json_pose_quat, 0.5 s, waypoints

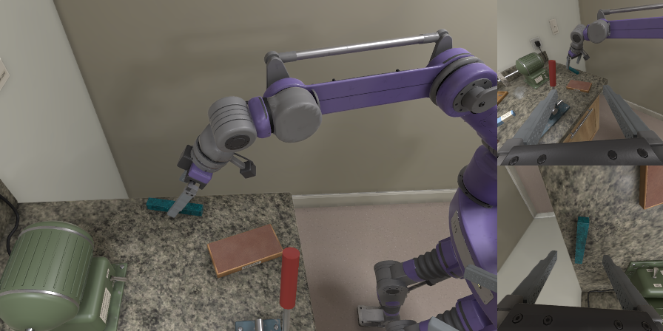R 724 -4 60, 47 -4 -88, 11 99 1, 80. L 342 286 276, 67 -65 -36, -70 -71 -5, 80. Camera 580 442 666, 0 -66 -75, -100 -3 2
{"right": {"position": [0.724, -0.004, 0.060], "rotation": [0.245, 0.054, 0.968, -0.009], "gripper": 0.080}, "left": {"position": [0.342, 0.286, 0.276], "rotation": [0.198, 0.758, -0.327, 0.529], "gripper": 0.080}}

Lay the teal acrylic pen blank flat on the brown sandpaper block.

{"right": {"position": [0.734, -0.004, 0.020], "rotation": [0.246, 0.052, 0.968, -0.010], "gripper": 0.044}}
